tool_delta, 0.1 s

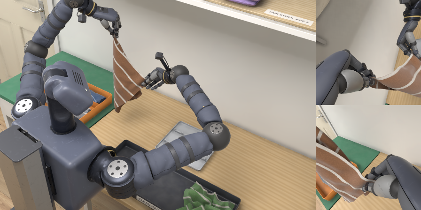R -18 862 1227, -74 67 7, 18 9 98, 0, tips 13 44 125, 20 54 126, 3 50 126, -12 47 122, -28 49 110. L -148 680 1307, 19 96 22, -96 23 -15, 0, tips 16 -46 125, 22 -55 127, 3 -46 124, -12 -47 122, -28 -49 109. Camera 1183, 3 62 78, 100 -5 0

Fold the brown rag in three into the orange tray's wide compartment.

R503499490495490505500t506537482i499479491m502489494r500500500l500501499 L487509509496502491501t503466482i497524489m502507496r500500500l500500500
